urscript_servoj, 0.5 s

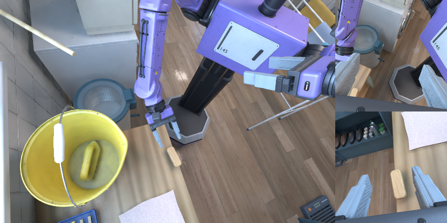R joints 138 15 9 112 96 -35 58, 549 -97 1050, 41 70 -59, 75 -63 -22, 64. L joints 149 30 56 88 33 -97 132, 395 11 1382, -35 -65 -67, -87 50 -4, 94. Torso joints 838. Camera 746 -136 1663, -44 -2 -90, -42 89 18
servoj([2.4127, 0.2662, 0.1643, 1.9496, 1.6831, -0.6163, 1.0202]) # right
rq_move(82) # right
servoj([2.6011, 0.5190, 0.9816, 1.5422, 0.5800, -1.6943, 2.3097]) # left
rq_move(0) # left
set_torso([0.838])

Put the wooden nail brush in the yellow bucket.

servoj([2.1910, 0.2746, 0.1926, 2.0228, 2.2511, -0.7290, 0.1978]) # right
rq_move(73) # right
